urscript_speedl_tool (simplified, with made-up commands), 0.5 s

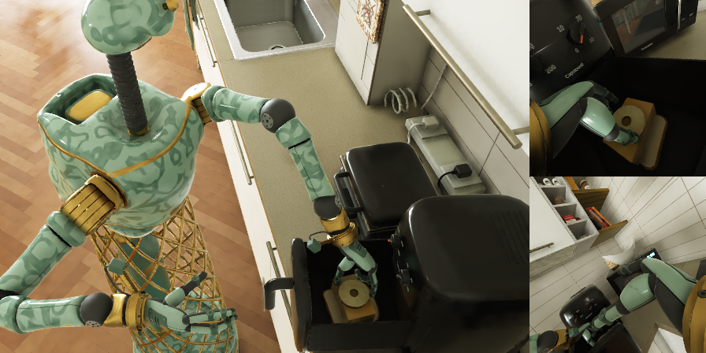R -88 785 414, 84 8 54, 55 -18 -82, 81, tips 13 -10 103, 18 89 104, 3 90 105. L 192 1005 547, -10 94 -32, -93 2 36, 43, tips 13 -1 105, 13 -77 106, 5 -36 62. Camera 1121, 0 76 65, 100 1 0

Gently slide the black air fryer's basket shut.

right: speedl(in_tool([0.001, -0.001, 0.001, 0.00, 0.00, 0.00]), a=5)
right: rq_move(0)
right: set_thumb([0.000, 0.000, 0.000])
right: set_index([0.000, 0.000, 0.000])
right: set_middle([0.000, 0.000, 0.000])
left: speedl(in_tool([0.056, 0.041, -0.097, -0.01, -0.33, 0.54]), a=5)
left: rq_move(162)
left: set_thumb([0.000, -0.010, 0.001])
left: set_index([0.000, 0.012, 0.001])
left: set_middle([0.000, 0.000, 0.003])
